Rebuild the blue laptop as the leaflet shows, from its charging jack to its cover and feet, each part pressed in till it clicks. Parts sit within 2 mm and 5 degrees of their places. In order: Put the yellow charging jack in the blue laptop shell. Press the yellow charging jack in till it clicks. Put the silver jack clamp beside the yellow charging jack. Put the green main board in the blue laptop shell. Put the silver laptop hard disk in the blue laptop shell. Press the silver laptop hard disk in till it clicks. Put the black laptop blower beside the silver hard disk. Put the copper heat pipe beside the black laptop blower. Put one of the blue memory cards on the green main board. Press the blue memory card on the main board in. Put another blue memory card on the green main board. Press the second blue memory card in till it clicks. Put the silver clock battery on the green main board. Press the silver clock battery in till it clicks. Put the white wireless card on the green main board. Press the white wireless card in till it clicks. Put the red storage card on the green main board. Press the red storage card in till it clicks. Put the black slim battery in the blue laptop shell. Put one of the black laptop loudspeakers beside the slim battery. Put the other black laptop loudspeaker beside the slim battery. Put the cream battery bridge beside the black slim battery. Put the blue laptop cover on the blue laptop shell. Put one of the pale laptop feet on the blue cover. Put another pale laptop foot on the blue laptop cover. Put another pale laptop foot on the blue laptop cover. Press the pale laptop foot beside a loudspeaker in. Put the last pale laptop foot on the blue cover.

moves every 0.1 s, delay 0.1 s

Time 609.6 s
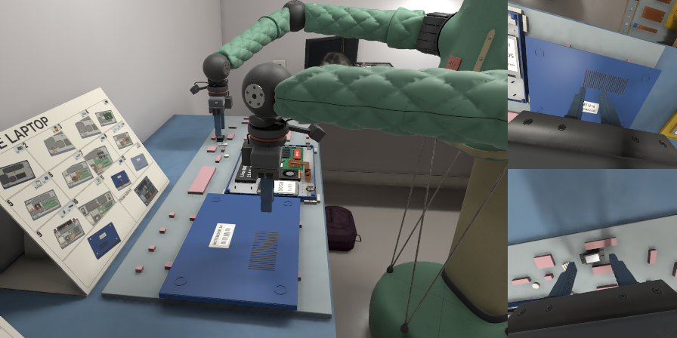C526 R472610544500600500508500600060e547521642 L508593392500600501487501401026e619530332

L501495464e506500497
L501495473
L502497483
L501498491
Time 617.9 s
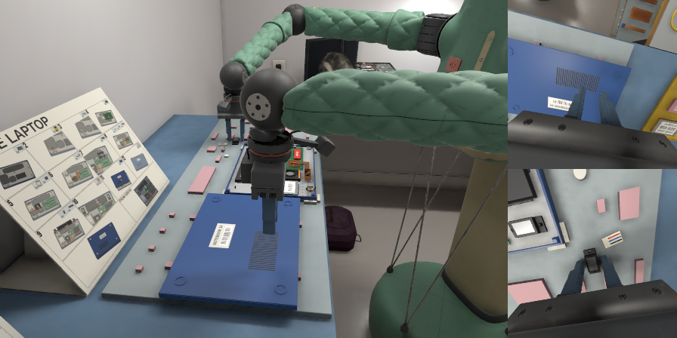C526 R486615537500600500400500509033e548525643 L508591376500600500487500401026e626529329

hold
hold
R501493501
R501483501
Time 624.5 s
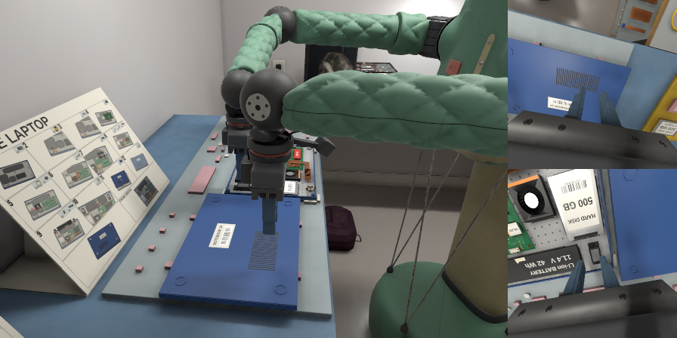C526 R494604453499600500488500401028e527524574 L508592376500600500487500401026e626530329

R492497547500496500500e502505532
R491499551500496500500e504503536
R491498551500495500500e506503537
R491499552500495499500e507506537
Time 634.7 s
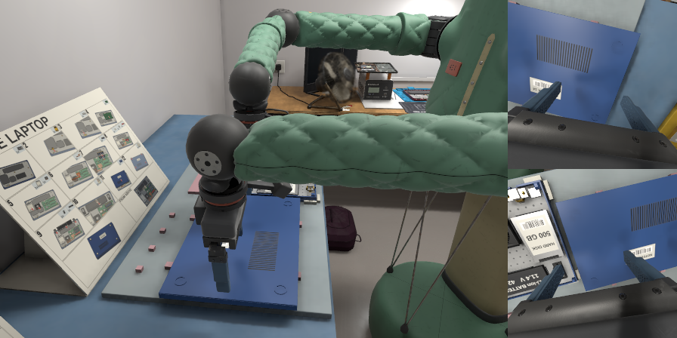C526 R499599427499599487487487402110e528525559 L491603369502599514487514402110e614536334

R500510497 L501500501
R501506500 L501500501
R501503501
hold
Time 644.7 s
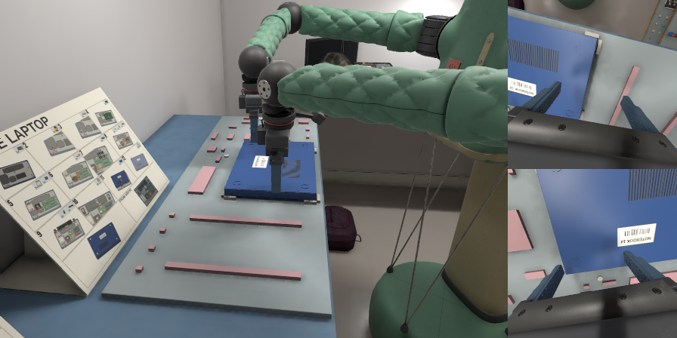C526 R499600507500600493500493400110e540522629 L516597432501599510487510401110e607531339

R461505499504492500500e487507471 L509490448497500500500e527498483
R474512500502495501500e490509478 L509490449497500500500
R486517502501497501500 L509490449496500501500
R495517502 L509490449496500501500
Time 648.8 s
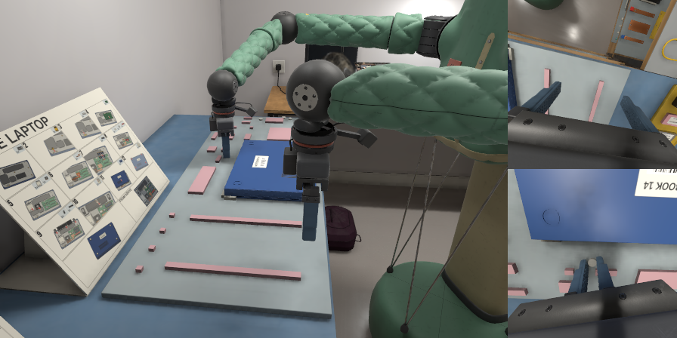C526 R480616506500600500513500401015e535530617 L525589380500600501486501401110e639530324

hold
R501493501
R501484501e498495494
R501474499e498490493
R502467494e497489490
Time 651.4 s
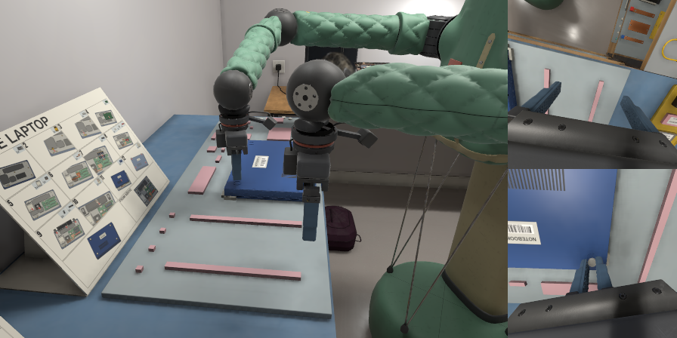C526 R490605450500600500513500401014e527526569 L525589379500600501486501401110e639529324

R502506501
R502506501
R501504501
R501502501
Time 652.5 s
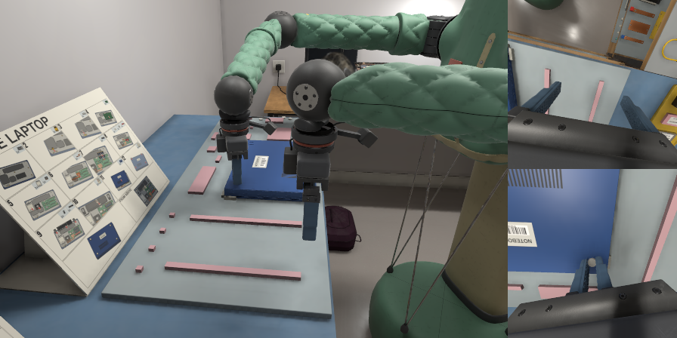C526 R491609450500600500513500401014e527528569 L525589380500600501486501401110e639529324

hold
hold
R501506501
R502503501
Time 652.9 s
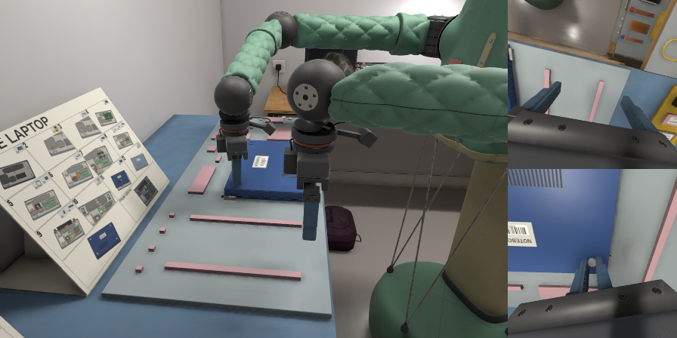C526 R490609450500600500513500401014e527528569 L525589380500600500486501401110e638529324

R502500501
R502498501e500501493
R502497501
hold
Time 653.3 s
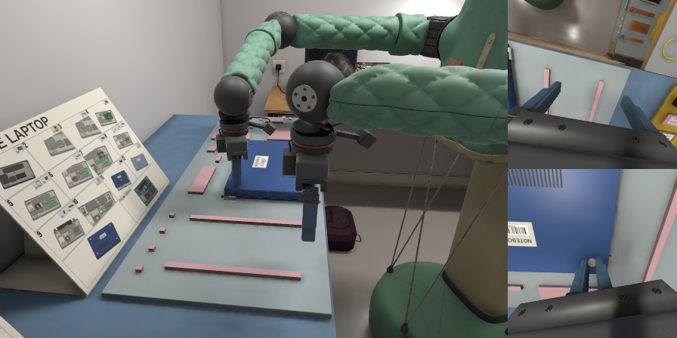C526 R490609450500600500513500401014e527528569 L524590379500600501486501401110e638529324

hold
hold
R501497501500500500512
hold
hold
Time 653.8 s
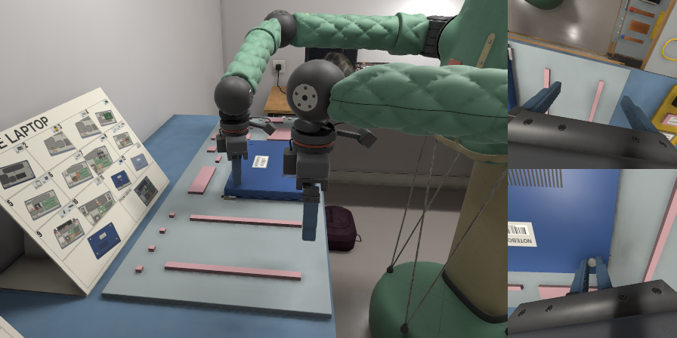C526 R490609450500600500513500401014e527527569 L525589379500600501486501401110e639529324

R501498501
R501497501
R501489502
R502479504
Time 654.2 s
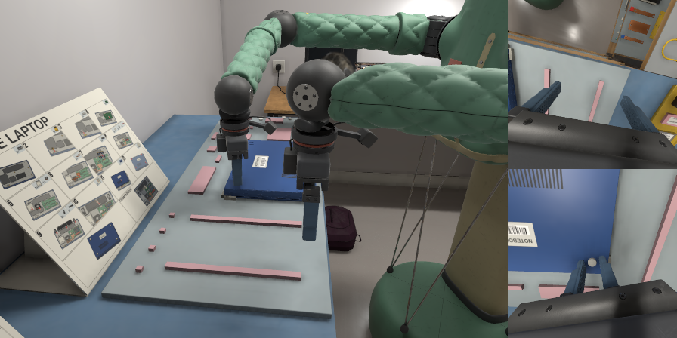C526 R491608450500600500513500401026e527527569 L525589379500600501486501401110e639529324

R505478511
R508482521
R512489535e502495528
R515496545e503498536
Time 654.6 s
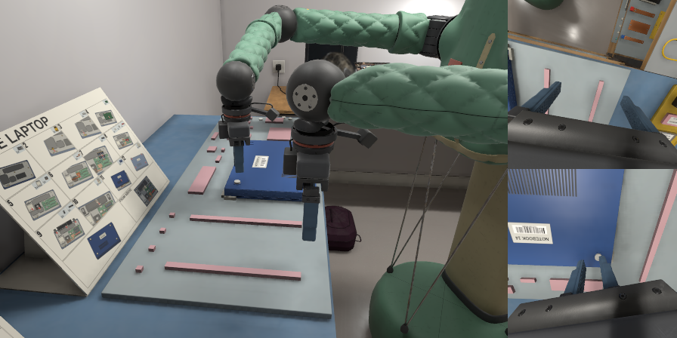C526 R492600454500600500513500401026e527523575 L525589379500600501486501401110e639529324

R517499549e505501541
R518499550e507502543
R518499550e509502544
R518499551e511501544
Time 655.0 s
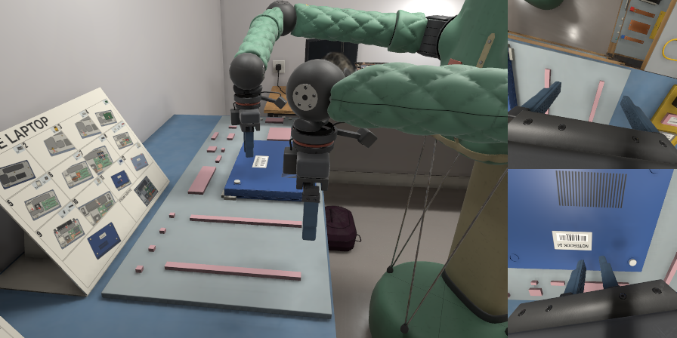C526 R498600472500600500513500401026e530520596 L525589380500600500486500401110e639529324

R518499551e513501544
R518498551e514502541
R518499551e516503542
R518499551e518505542
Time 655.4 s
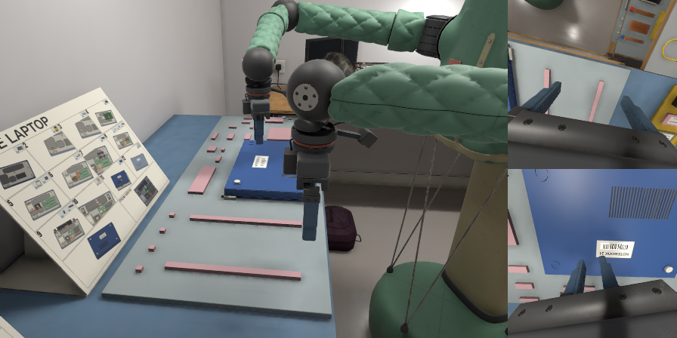C526 R506599497500600500513500401026e536519618 L525589380500600501486501401110e639529324

R518499552e521506544
R518499551e523505543
R518499551e525505542
R518499550e527503541
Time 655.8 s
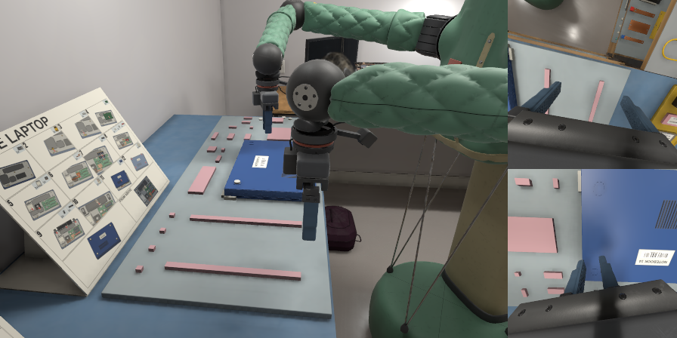C526 R513600519500600500513500401026e546520640 L525589380500600501486501401110e639529324

R518499551e529506540
R518499551e531506538
R518499551e534505538
R518499550
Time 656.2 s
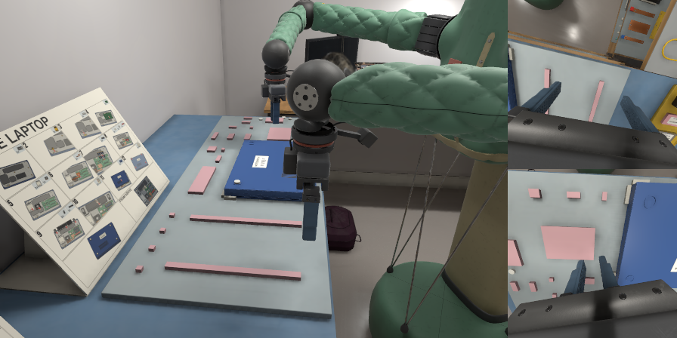C526 R520600542500600500513500401026e561521660 L525589380500600501486501401110e639529324

R518499550
R518499551
R518499552e543508533
R518499551e544507530
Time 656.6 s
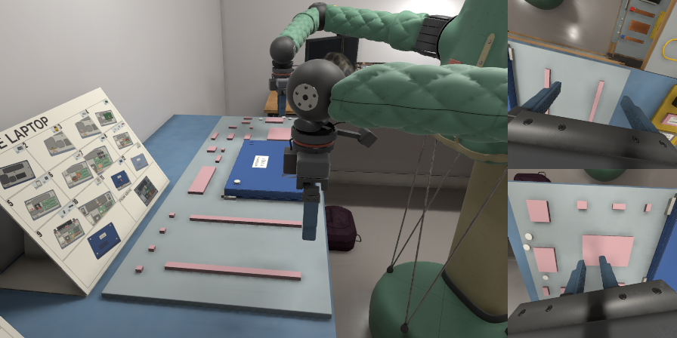C526 R528599564500600500513500401026e580525678 L525589380500600501486501401110e639529324

R518499550
R517500549
R515504542
R513510535
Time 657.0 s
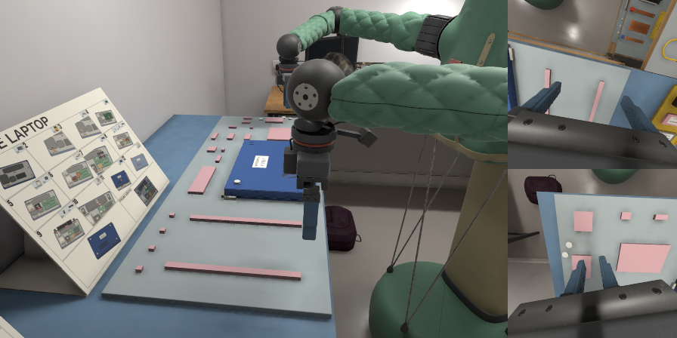C526 R535600586500600500513500401026e602530692 L525589380500600500486500401110e639529324

R508515522
R504518511
R502515504
R502510501
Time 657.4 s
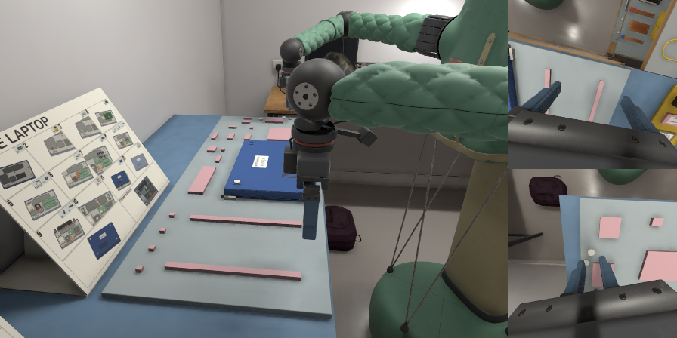C526 R538606597500600500513500401026e613534697 L525589380500600500486500401110e638529324

R501504500
R501501500
hold
hold
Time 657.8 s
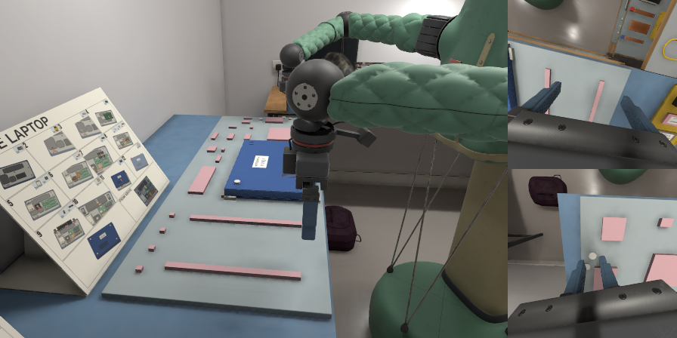C526 R538609597500600500513500401026e613535697 L524589380500600500486500401110e638529324

hold
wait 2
R501498498
hold
R501499499
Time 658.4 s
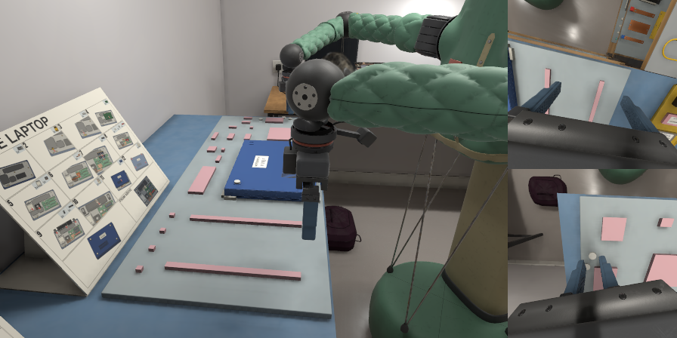C526 R538609597500600500513500401026e613535697 L525589380500600500486500401110e638529324

hold
hold
R502507500
R502514500e492499497
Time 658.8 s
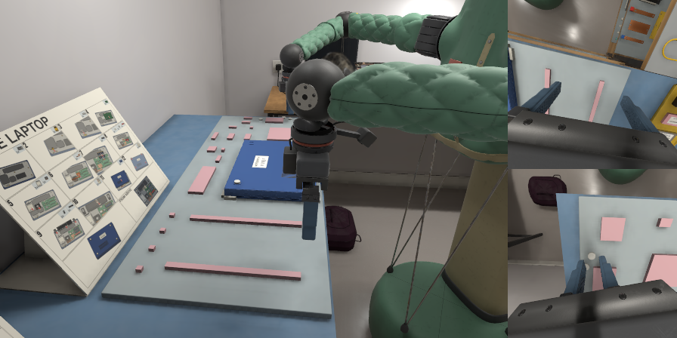C526 R538610597500600500513500401026e612535697 L525589380500600500486500401110e638529324

R502513500e492499497
R501509500e492500497
R501505500e493500497
hold
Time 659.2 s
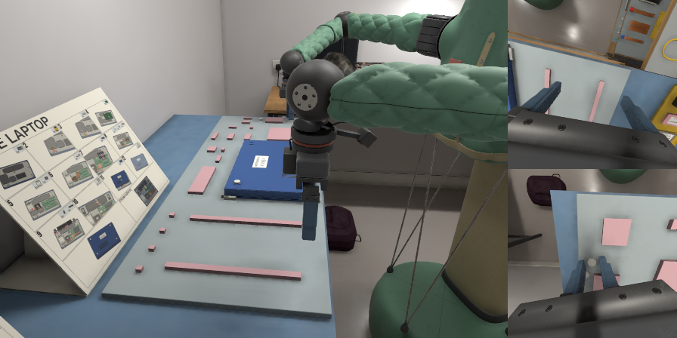C526 R538616597500600500513500401026e611535697 L525589380500600500486500401110e638529324

hold
hold
R501499500500500500474
hold
hold
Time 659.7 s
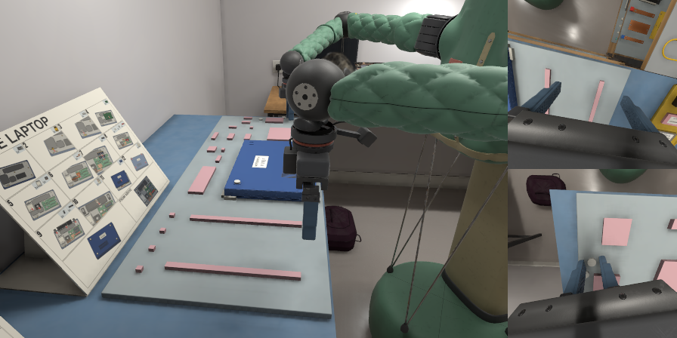C526 R538616597500600500513500401026e611535697 L525589380500600500486500401110e638529324

hold
R502496500
R502487500
R501476499
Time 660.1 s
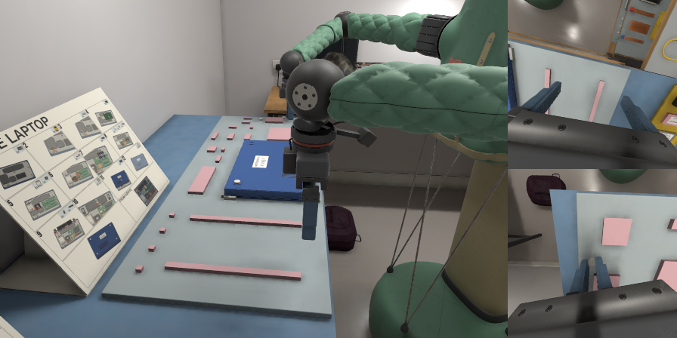C526 R538615597500600500513500401014e611535697 L524589380500600500486500401110e638529324

R501468495
R501465489
R501473475
R501485462e460487482
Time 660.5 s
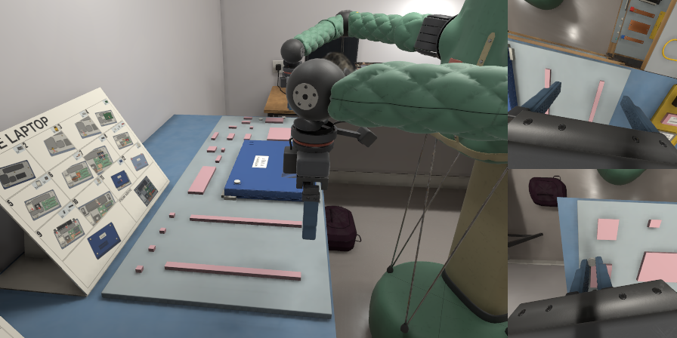C526 R538603594500600500513500401014e611533697 L525589380500600500486500401110e638529324

R501492452e451485477
R501495446e445486470
R502498446e446487468
R503498445e446489464
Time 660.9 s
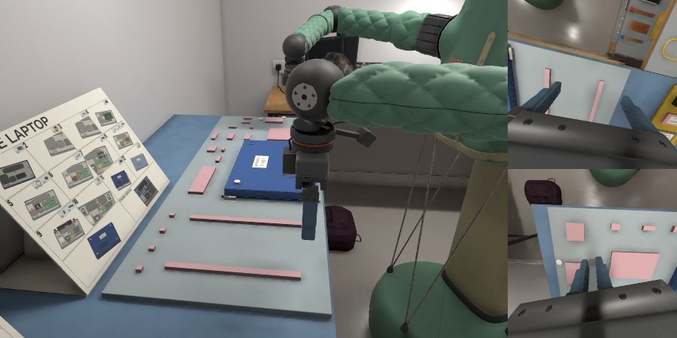C526 R539599575500600501513501401014e593527687 L524589380500600500486500401110e638529324

R503498446e448490462
R502498445e447491456
R501498445e450491455
R502498446
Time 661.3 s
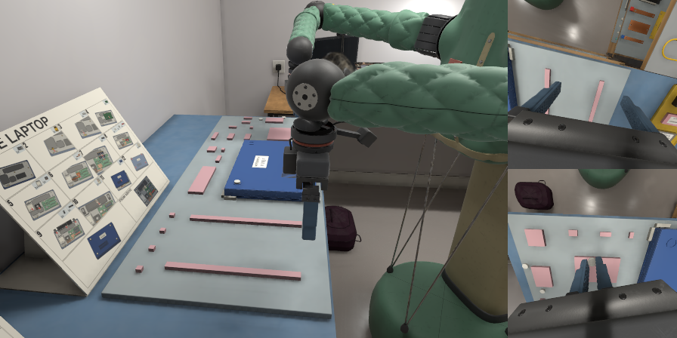C526 R540599550500600501513501401014e571522670 L525589380500600500486500401110e638529324

R502498447
R502498447e459497449
R502499451e464497450
R502500457e471498457
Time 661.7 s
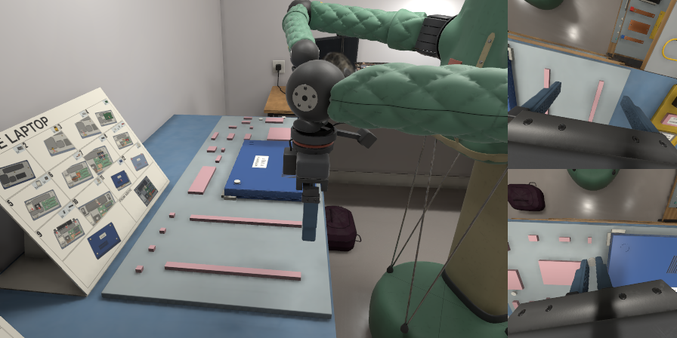C526 R541599526500600501513501401014e553519649 L524589379500600501486501401110e639529324

R501507469
R501512482
R501513492
R501510498
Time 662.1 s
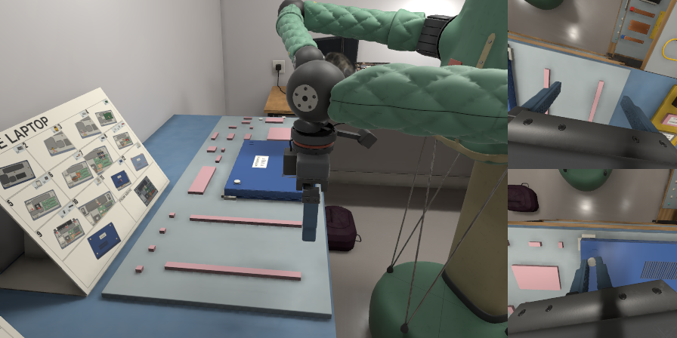C526 R541602511500600501513501401014e544520635 L525590379500600501486501401110e639529324

R501506501
R501502501
hold
hold
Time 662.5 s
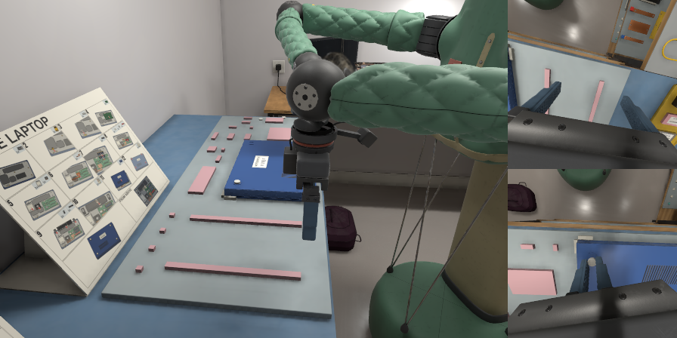C526 R541605511500600500513500401014e543522633 L525589380500600500486500401110e639529324

hold
hold
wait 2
R501499503
hold
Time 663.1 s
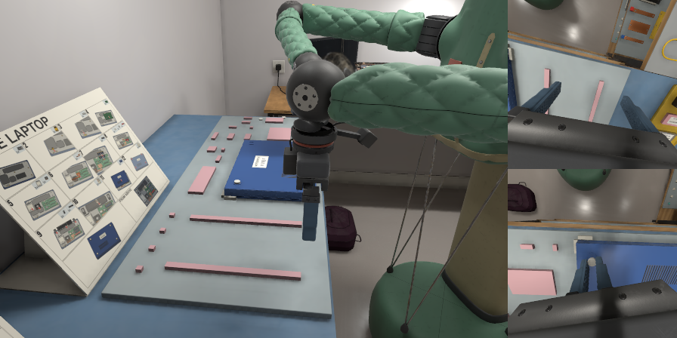C526 R541605511500600500513500401014e543522633 L525589380500600501486501401110e639529324

hold
hold
R501503501
R501506501
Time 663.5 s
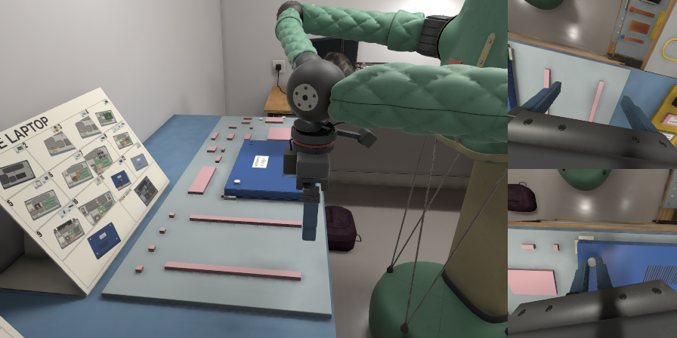C526 R541605511500600500513500401014e543522634 L525589380500600501486501401110e639529324

R501507501
R501505501
R501503501
R501500501
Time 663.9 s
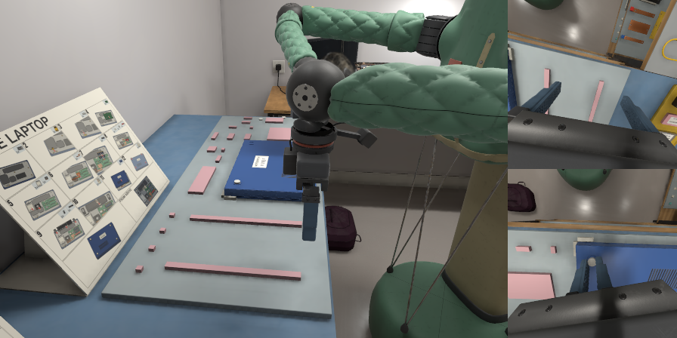C526 R541609511500600500513500401014e543524634 L525589380500600501486501401110e639529324

R501500501
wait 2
R501502501
R501504501
R501506501
R501508501
R501508502
hold
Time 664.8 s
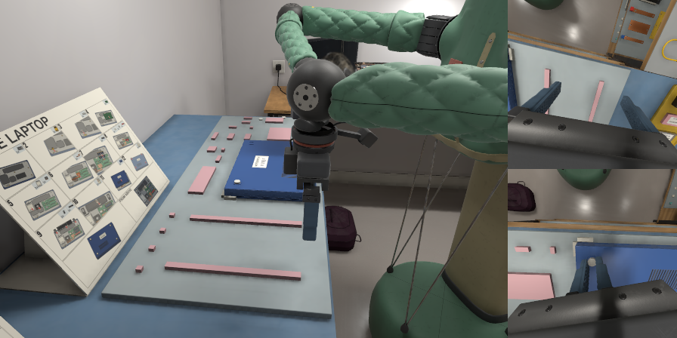C526 R541609511500600500513500401014e542524633 L525589380500600501486501401110e638529324

R501506502 L500498501
R501503501
R501500501e498499497
R501498501
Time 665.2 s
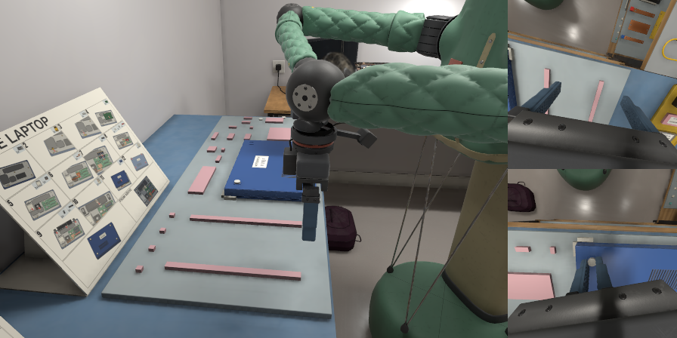C526 R541609511500600500513500401014e542524633 L524590380500600501486501401110e638529324

hold
hold
R501498501500500500512
hold
hold
